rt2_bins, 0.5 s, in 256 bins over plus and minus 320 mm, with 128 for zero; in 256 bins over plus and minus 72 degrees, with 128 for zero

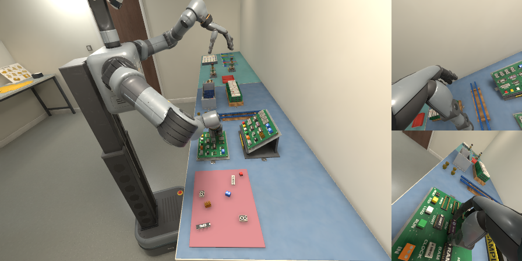R 432 -86 889, 0 -1 -100, 47 88 -1, 20, tips 16 22 124, 26 72 125, 6 44 70, -13 41 62. L 551 95 1322, 0 0 -100, -100 0 0, 96, tips 17 13 122, 29 -106 123, 6 -107 125, -18 -107 121. Base. Camera 221 -877 1509, 11 82 -56, 97 -22 -12

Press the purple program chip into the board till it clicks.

0 128 128 131 128 128 128 187 128 127 128 128 129 128 128 128 128 128 128 128 128 128 128 128 128 128 0 128 128 128 128 128 128 128 128 128 128 128 128 128 128 128
